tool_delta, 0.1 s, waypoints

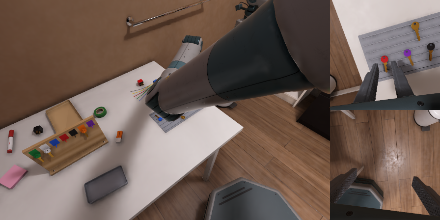R 383 491 844, 0 100 0, 93 0 37, 128. L 88 594 639, 0 100 0, -87 0 -49, 29. Base. Camera 655, -5 74 67, 100 6 0

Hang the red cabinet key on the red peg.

R500500500500500500500 L507500535500500500500 B500500500
